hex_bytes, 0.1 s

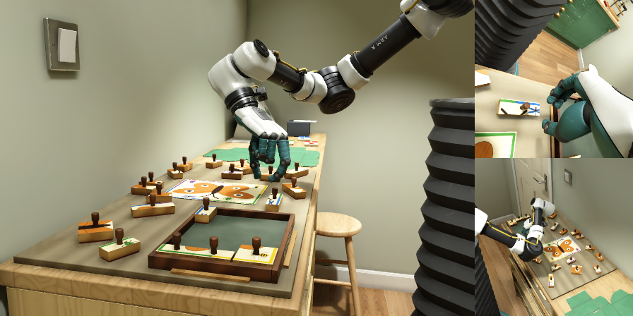R 62 188 811, -6 99 -9, 79 -1 -62, 26, tips 15 26 124, 24 67 125, 6 67 125, -10 40 66, -21 39 59. Base. Camera 277, 0 19 98, 100 -1 0

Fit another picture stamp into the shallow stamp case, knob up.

8557FB82C80D8557F9BA4800800800800800800800800800800800800800800800800800800
